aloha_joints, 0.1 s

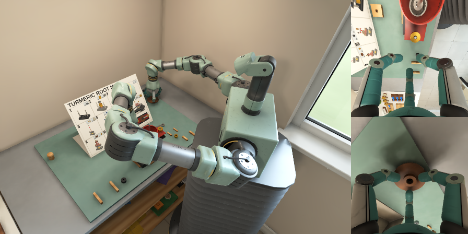R joints 81 52 -97 58 -113 89 -14, 562 -487 32, 0 0 -100, -100 9 0, 42, tips 0 -29 132, 25 14 133, -25 14 132. L joints 110 18 -105 94 -100 96 -135, 499 49 221, 0 0 -100, -100 -4 0, 34, tips 0 25 146, 21 -13 146, -22 -12 146. Torso joints 379. Base. Camera 166 700 986, 14 -73 -67, -97 -25 6
[1.920, 0.319, -1.839, 1.633, -1.754, 1.677, -2.362, 0.24, 0.000, 0.025, 0.146, 0.021, -0.013, 0.146, -0.022, -0.012, 0.146, 1.420, 0.905, -1.700, 1.019, -1.979, 1.551, -0.251, 0.30, 0.000, -0.029, 0.132, 0.025, 0.014, 0.133, -0.025, 0.014, 0.132, 0.379, 0.000, 0.000, 0.000]

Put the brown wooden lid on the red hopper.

[1.920, 0.319, -1.839, 1.634, -1.754, 1.677, -2.362, 0.24, 0.000, 0.025, 0.146, 0.021, -0.013, 0.147, -0.021, -0.013, 0.146, 1.399, 0.900, -1.694, 1.008, -1.974, 1.529, -0.248, 0.30, 0.000, -0.029, 0.132, 0.025, 0.015, 0.133, -0.026, 0.014, 0.132, 0.379, 0.000, 0.000, 0.000]
